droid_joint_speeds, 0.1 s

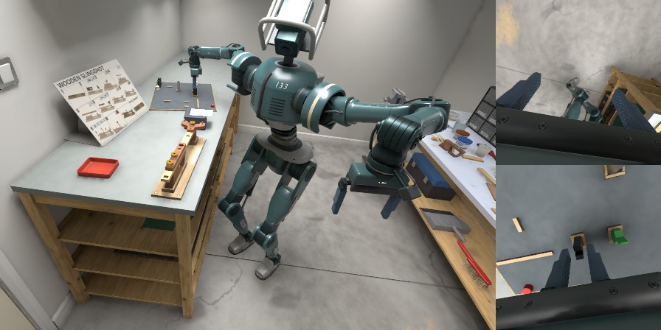R joints 87 131 -100 62 -82 80 -38, -52 -762 80, 2 0 -100, -53 -85 -1, 26. L joints 7 109 0 91 -71 97 -134, 352 535 268, -1 0 -100, 71 -71 -1, 110. Torso joints 404. Base. Camera 883 642 690, -60 -55 -58, -72 68 10

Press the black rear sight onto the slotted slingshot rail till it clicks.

[0.16, -0.02, -0.21, -0.05, -0.04, -0.12, -0.03, 0.76, 0.01, 0.00, 0.00, 0.00, 0.00, 0.01, 0.00, 0.00, -0.002, 0.000, 0.000, 0.00]
